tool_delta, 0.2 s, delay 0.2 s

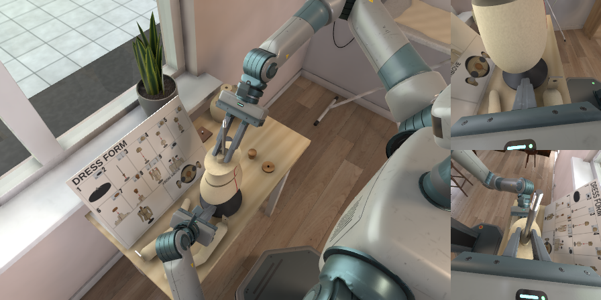R 15 674 467, -35 77 -53, -83 0 56, 28. L -13 919 412, 36 65 67, 88 0 -47, 0. Base. Camera 948, 3 81 58, 100 -4 0

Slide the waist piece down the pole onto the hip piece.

R493500507500500500472 L494500505500498500500 B500500500
